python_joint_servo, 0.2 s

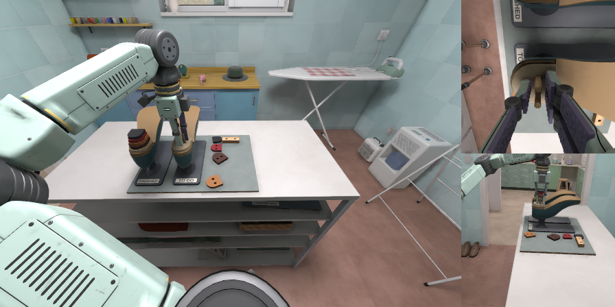R joints -75 114 72 95 64 104 -120, 664 174 1034, 0 0 -100, 100 4 0, 20. Torso joints 605. Camera 239 2 1343, 75 2 -66, 2 -100 0
arm.servo_j([-1.306, 1.982, 1.259, 1.665, 1.118, 1.816, -2.092])
arm.gripper.move(0.020)
torso.move(0.605)

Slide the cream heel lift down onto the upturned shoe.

arm.servo_j([-1.309, 1.985, 1.256, 1.664, 1.116, 1.818, -2.090])
